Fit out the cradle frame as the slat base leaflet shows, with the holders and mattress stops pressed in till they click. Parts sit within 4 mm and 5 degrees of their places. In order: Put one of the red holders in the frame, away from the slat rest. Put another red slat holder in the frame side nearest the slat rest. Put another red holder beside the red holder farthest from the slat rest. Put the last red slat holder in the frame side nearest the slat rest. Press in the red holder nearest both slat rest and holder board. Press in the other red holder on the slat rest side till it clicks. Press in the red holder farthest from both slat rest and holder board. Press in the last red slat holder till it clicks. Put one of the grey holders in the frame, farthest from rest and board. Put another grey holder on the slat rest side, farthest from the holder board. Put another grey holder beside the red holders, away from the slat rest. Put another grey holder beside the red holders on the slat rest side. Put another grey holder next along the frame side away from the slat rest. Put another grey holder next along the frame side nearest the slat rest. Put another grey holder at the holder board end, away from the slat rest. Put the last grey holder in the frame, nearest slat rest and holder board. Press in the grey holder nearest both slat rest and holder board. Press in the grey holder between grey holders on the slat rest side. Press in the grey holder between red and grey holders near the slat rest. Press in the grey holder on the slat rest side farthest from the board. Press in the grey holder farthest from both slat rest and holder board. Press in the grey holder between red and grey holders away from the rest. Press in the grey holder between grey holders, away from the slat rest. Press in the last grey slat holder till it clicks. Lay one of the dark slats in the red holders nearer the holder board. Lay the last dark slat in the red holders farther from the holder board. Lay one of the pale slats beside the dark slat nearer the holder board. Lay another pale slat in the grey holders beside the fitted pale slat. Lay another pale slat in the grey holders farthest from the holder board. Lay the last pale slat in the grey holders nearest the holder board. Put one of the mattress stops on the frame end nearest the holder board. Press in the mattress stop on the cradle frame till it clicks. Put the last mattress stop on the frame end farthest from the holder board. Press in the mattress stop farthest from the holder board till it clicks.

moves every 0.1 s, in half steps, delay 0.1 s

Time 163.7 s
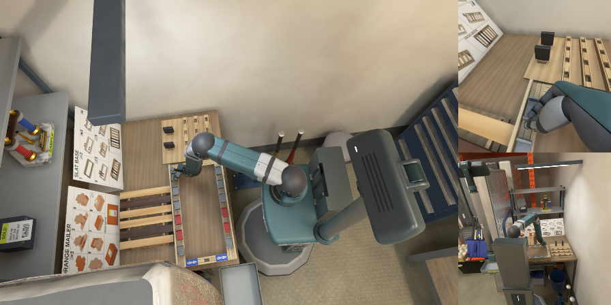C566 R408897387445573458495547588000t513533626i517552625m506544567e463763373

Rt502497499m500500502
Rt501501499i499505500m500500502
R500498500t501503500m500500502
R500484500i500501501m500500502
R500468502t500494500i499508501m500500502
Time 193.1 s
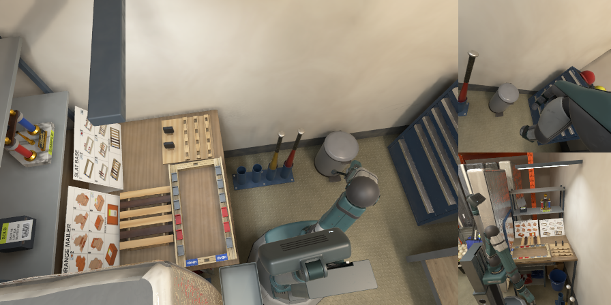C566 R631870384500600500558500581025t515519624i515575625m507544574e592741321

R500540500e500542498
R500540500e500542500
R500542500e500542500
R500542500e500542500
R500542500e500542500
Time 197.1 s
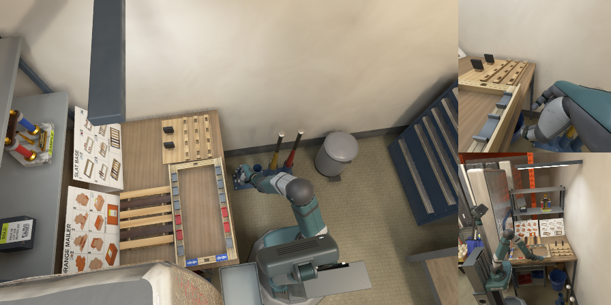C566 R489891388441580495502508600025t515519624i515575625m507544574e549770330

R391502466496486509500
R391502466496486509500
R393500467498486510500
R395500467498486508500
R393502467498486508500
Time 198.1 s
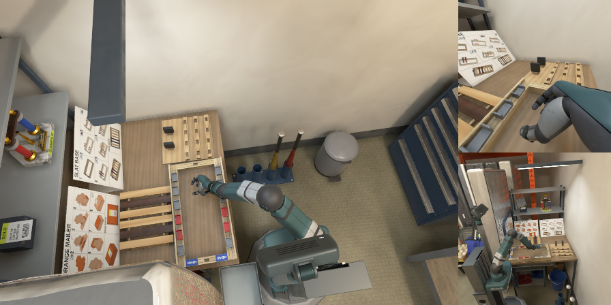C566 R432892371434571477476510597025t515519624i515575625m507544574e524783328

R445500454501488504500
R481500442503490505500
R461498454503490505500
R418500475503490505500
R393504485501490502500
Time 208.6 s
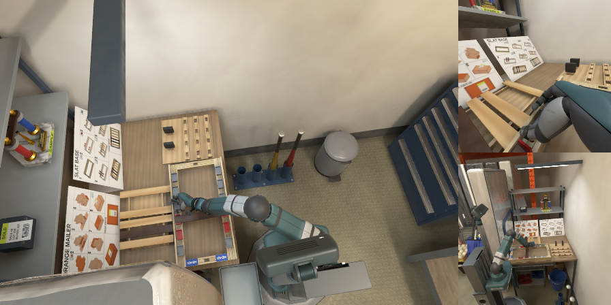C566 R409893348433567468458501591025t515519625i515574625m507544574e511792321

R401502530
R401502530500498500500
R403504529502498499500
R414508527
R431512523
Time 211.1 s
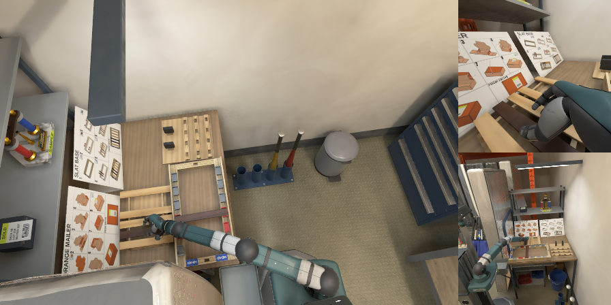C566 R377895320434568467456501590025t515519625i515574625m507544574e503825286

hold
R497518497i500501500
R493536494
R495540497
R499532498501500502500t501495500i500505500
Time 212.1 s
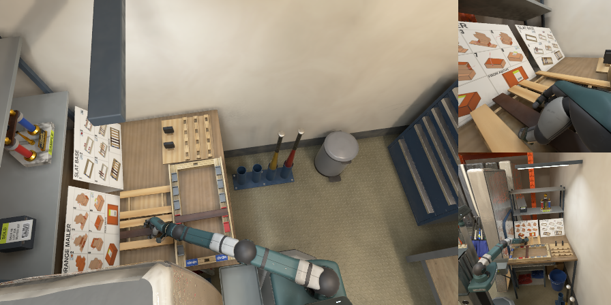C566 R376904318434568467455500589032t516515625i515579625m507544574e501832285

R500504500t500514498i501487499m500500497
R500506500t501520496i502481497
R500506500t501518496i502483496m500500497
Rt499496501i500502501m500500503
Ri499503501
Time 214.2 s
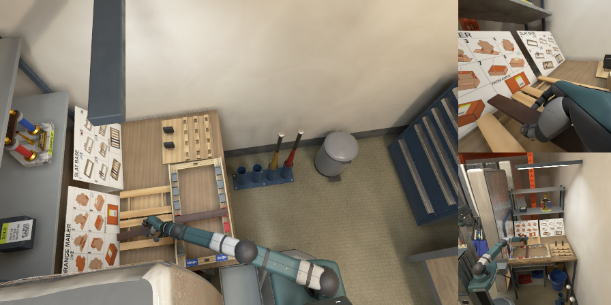C566 R376895318434567467455500589021t515522624i515572625m507545563e502827285

R578476483500502500500t502516496i502484496
R595492479t502518496i502482495
R602502477498502500500i503481495
R602504477498502500500t502518496i502481495
R602504477500502500500
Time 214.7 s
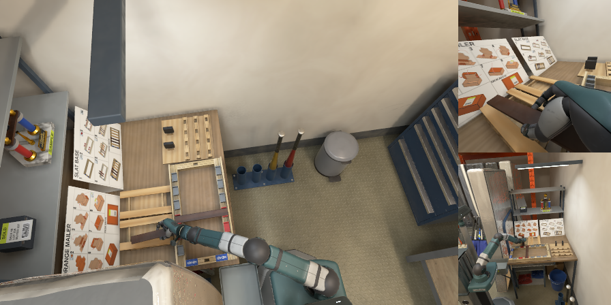C566 R399890313433567468457500590020t515523624i516571625m507545563e511802283

R602502477500502500500
R602502475
R602504475498502500500
R602504477498502500500
R602504477499502498500
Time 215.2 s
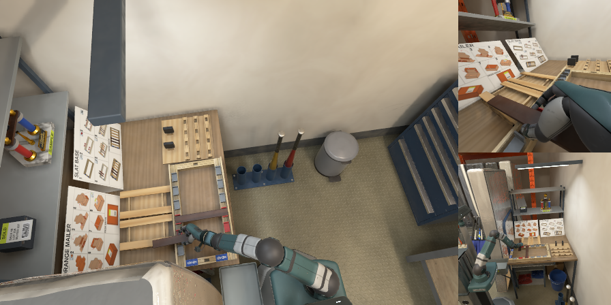C566 R427891307432566469459500591020t515523624i515571625m507545563e522787280

R600504476500502500500
R598504476500502500500
R583506480500502500500
R563510486498502500500
R533508491
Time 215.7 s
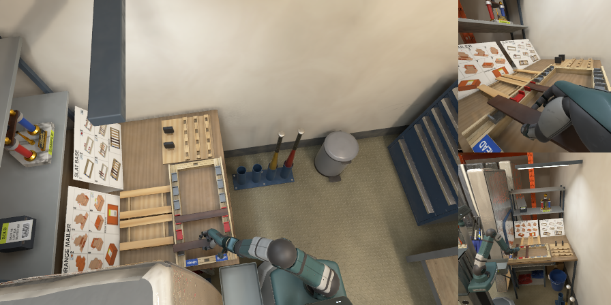C566 R451892302431566471461500592020t515523624i515571625m507545563e531778279

hold
R500500498
hold
B501500500
B510500500
R500500502500500500500 B524500501
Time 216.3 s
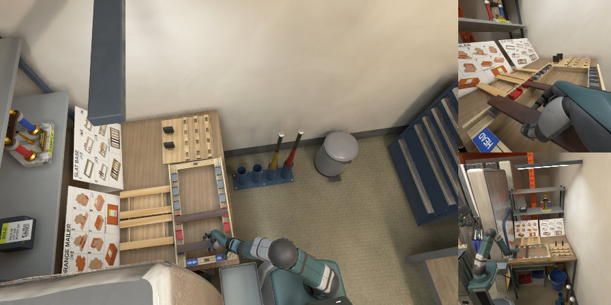C566 R454893301431566471462501592020t515523624i515571625m507545563e532777279

B537500501
B540500501
B533500501
R501498496 B517500501
hold
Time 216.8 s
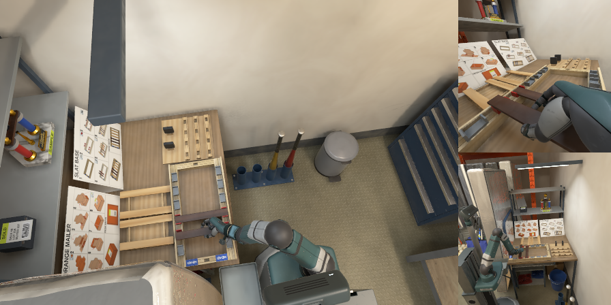C566 R451893318431566471462501592020t515523624i515571625m507545563e529778295

hold
hold
hold
hold
hold
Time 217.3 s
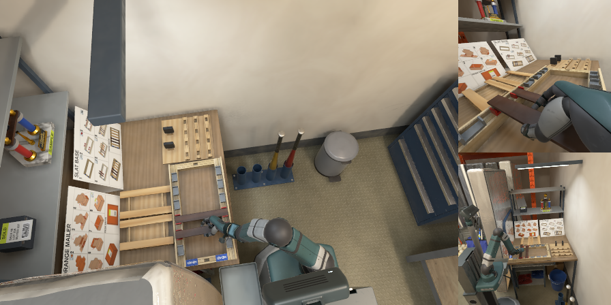C566 R451893318431566471461501592020t515523624i515571625m507545563e529777296

R501506502501500502500
R501510504501502506500
R501508504
hold
hold
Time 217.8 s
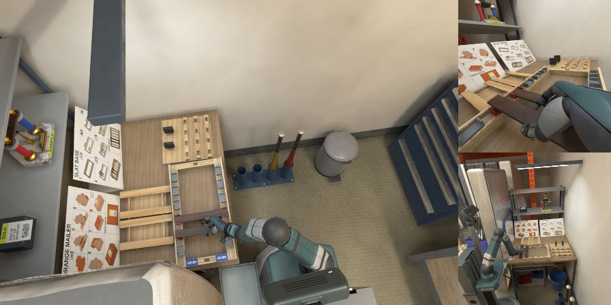C566 R451894319429565472462499593020t515523624i515571625m507545563e527779297

hold
R500510500
R500518500
R498522500
R500520500
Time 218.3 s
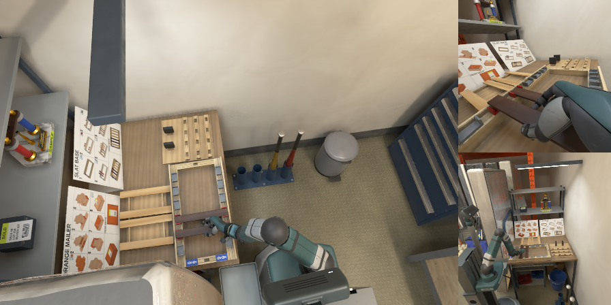C566 R451896319429565472462499593020t515523624i515571625m507545563e526781298

R500516500
R500514500
R500510500
hold
hold
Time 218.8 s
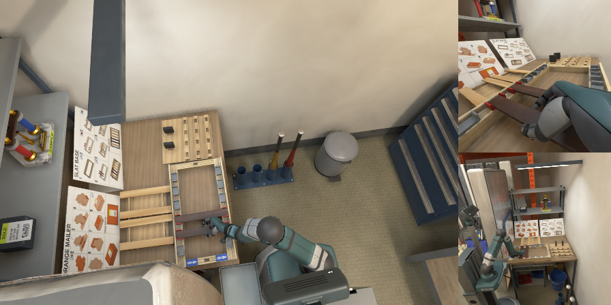C566 R451900319429564472462499593020t516523624i515571625m507545563e522784299

Rt500510498i501491498
Rt499500500i499500500
Rt500498500i500502500
Rt500496500i500504500
Rt500496500i501504500
Ri500503500
Ri500501500m500499504
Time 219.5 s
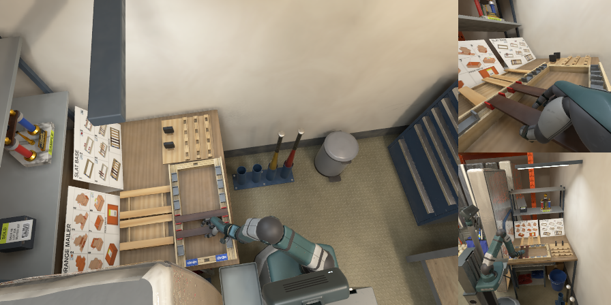C566 R451900319429565472462499593027t516518624i515576625m507545563e522784299

Rt500499500m500498507
R500488500m500498508
R500470500m500500506
R489462504t499504500i500497500m499501505
R464468512t500510499i501491499m499501501
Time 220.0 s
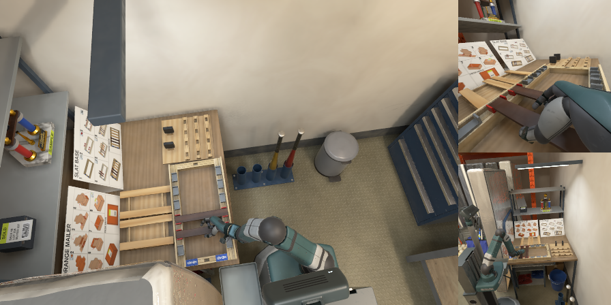C566 R451896319429565472462499593027t516517624i515576625m507543571e524782298

R433480521500498498500t500505500i501496500m500500502
R411490529t500499500i500501500
R400496532502498499500m500500502
R398498534502498499500
R397498536501498496500t500498500
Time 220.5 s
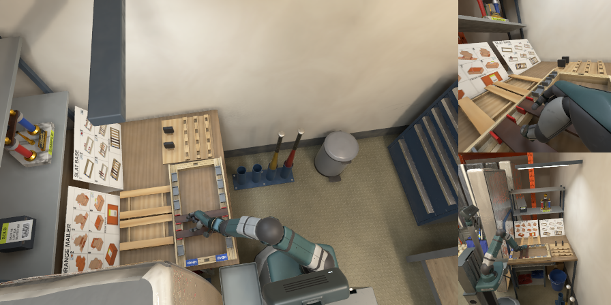C566 R430893325431566471460499592023t515521624i515574625m506543574e522784298

R397498536501498496500
R397498536
R397498537502498499500
R397498537
R399498538500498498500
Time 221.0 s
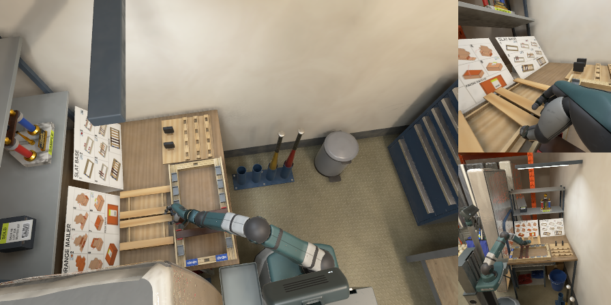C566 R401892334433568470458500591024t515519624i515574625m506543574e512797301

R399498538
R397498537502498499500
R408506534
R432518525
R461520518
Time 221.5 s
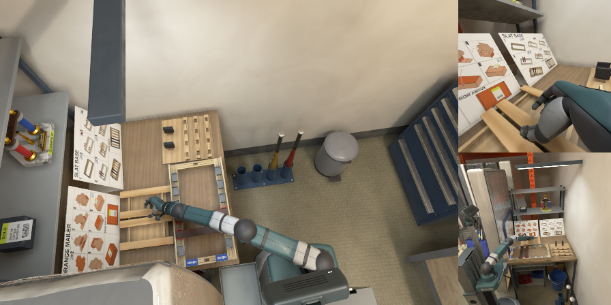C566 R375893343436570469457500590024t515519624i515574625m506543574e501822305

hold
R497502503
R502500500500500500500
hold
R500500502
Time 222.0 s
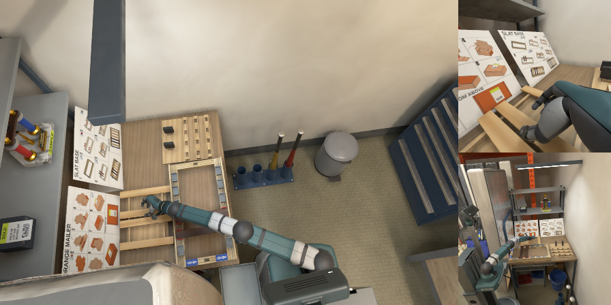C566 R372895344435570469457500590024t515519624i515574625m506543574e499833306

hold
hold
R502518500500502502500
R504536501499502504500
R501542502
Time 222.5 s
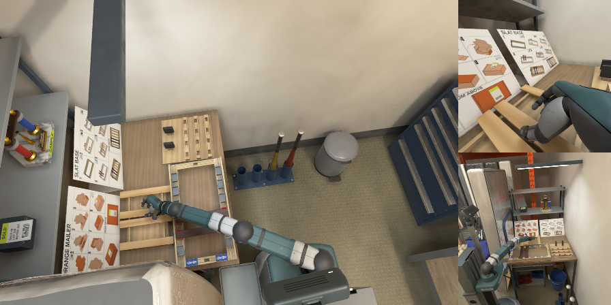C566 R372898344435569469457500590024t515519624i515574625m506543574e499834306

R500532500t500495500i500505500
R503518497
R503506495t500495500
R501500496
Rt500502500i500499500
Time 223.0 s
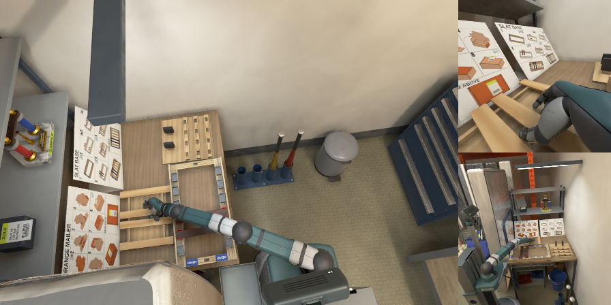C566 R372903344434568469457500590031t515515624i515579625m506543574e499838306

R500502500t500508500i500494500m500500499
R500506502t501515498i501487499m500500497
R499506504t500501500i500500501m500501500
R501506504t500496500i500503500m500500501
Rt499494500
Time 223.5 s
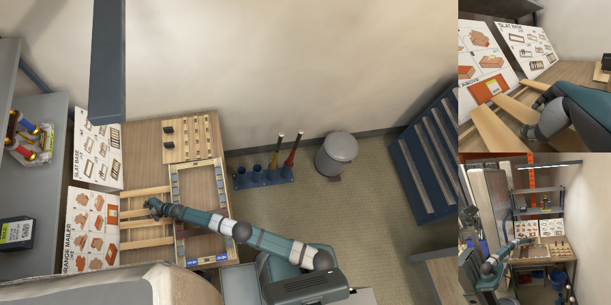C566 R372904344434568469457500591024t516521624i515575626m506544573e499840306

R500502500t500496501
Rt500504500i500496500
hold
Rt500506500i500496500
Rt500505500i500496500
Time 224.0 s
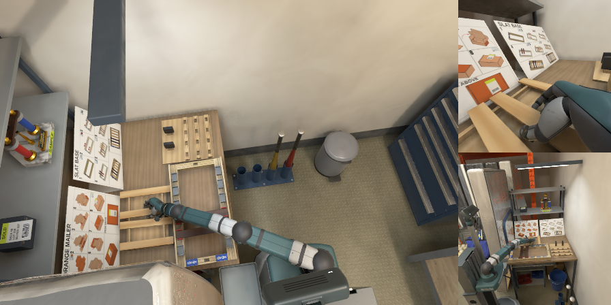C566 R372905344434568469457500591024t515520624i515574625m506543574e499840306

Rt500506499i500494499m500500499
Rt501513497i501486497m500500497
Rt501519495i502480495
Rm500500497
Rt501519495i502480495m500500497
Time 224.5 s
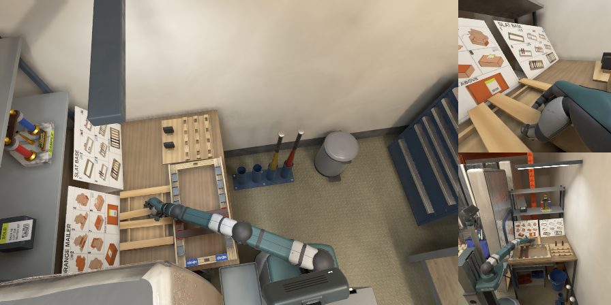C566 R372905344434568469458500591020t515523624i515572625m506543572e499840306

Rm500500497
Ri503480495m500500497
R500496500m500500497
R496484499
R494468499m500500497
R496452499
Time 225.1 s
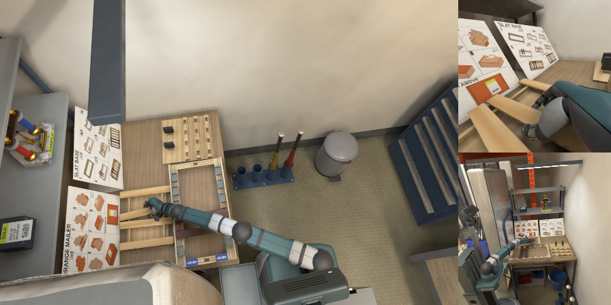C566 R372904344434568469457500590019t514523624i516572625m506544567e499840306

R502442499
R527446492t503518496m500501498
R553458484498502500500
R580476475
R595494471
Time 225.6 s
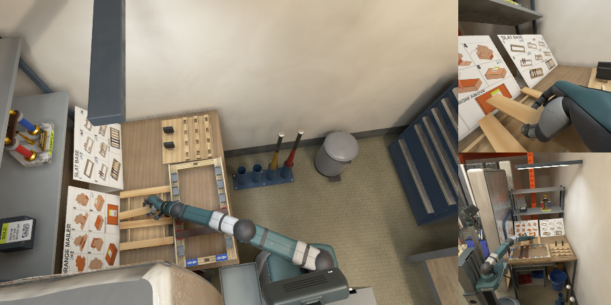C566 R377891342434568469458500591020t515523624i516572625m506544563e501822305

R602502468500502500500
R602502466
R602502466498502500500
R602504466
R602504466
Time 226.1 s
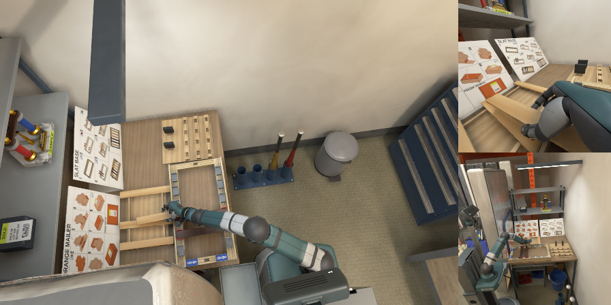C566 R403890335432567470460500591020t515523624i516571625m506545563e512797302

R603504464499502498500
R601504464
R600504466
R600504466498502500500
R598504467498502500500
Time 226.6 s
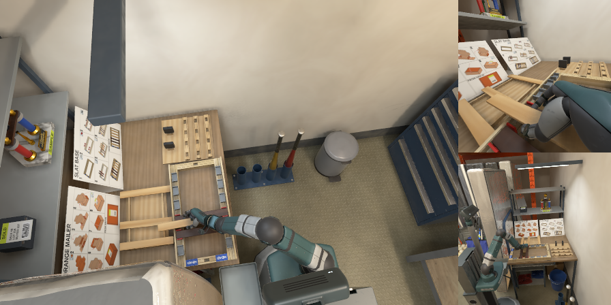C566 R431891326432567471461501592020t515523624i516571625m506545563e523783298

R583506472
R562510480
R534508487
R512504494
R500502498500500500500
